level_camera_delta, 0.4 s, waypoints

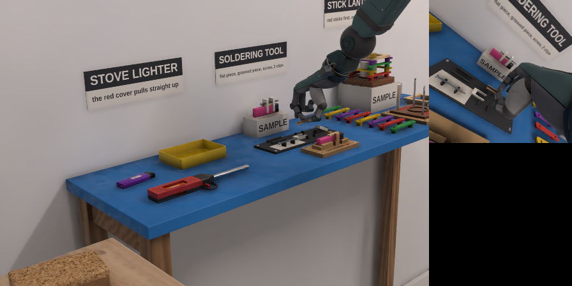R 204 356 1317, -10 100 -1, -59 -5 80, 0, tips 18 35 107, 19 54 108, 7 44 69. Base. Camera 391, -1 29 96, 100 4 0

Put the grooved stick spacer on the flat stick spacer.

R537490439494502500501t500502499i500497498m500500498 B500500500
